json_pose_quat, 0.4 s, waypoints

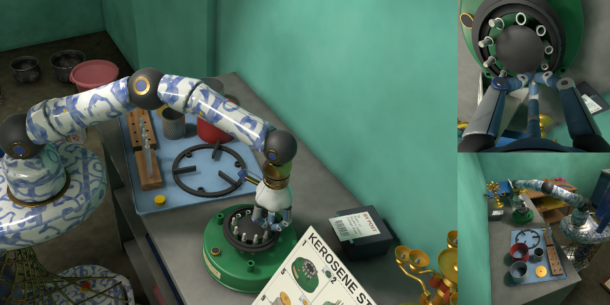R 614 -278 134, 2 -2 -100, 99 15 1, 4, tips 0 -10 146, 9 5 146, -9 5 146. Base. Camera 284 -960 1052, 22 70 -68, 96 -26 4
{"arm": {"position": [0.614, -0.278, 0.134], "rotation": [0.014, 0.652, 0.758, -0.004], "gripper": 0.004, "thumb": [0.000, -0.010, 0.146], "index": [0.009, 0.005, 0.146], "middle": [-0.009, 0.005, 0.146]}, "base": [0.000, 0.000, 0.000]}

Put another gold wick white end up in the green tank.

{"arm": {"position": [0.614, -0.278, 0.133], "gripper": 0.012, "thumb": [0.000, -0.015, 0.146], "index": [0.013, 0.008, 0.146], "middle": [-0.013, 0.007, 0.146]}}
